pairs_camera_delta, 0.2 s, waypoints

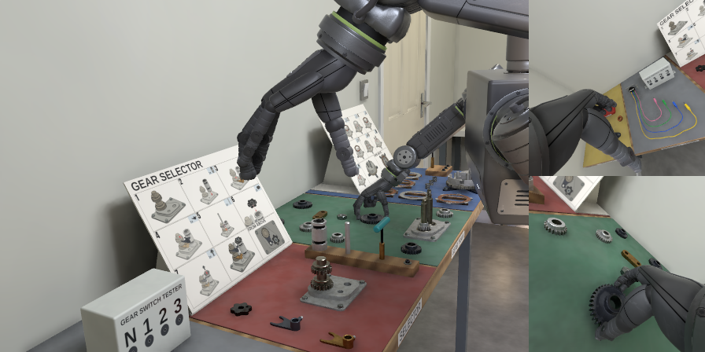R 318 120 1512, 2 99 13, -94 -3 33, 68, tips 12 -3 104, 20 78 106, 5 77 105, -8 34 56, -18 33 50. L 36 -9 514, 6 97 24, 97 1 -26, 81, tips 13 10 103, 18 -89 104, 3 -90 105, -11 -90 102, -24 -88 86. Base. Camera 514, -6 -97 -24

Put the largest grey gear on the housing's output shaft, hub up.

R: position x=+1 y=+1 z=+0 rotation rx=-0.2 ry=-0.1 rz=-0.1 grip=-18 thumb thumb_x=+1 thumb_y=+25 thumb_z=+1 index index_x=+0 index_y=-7 index_z=+1 middle middle_x=+0 middle_y=-7 middle_z=+0 ring ring_x=+0 ring_y=+0 ring_z=-3 little little_x=+0 little_y=+0 little_z=-2 | L: position x=+1 y=+0 z=+0 rotation rx=+0.0 ry=+0.0 rz=+0.1 | base forward=+0 left=+0 turn_left=+0.0
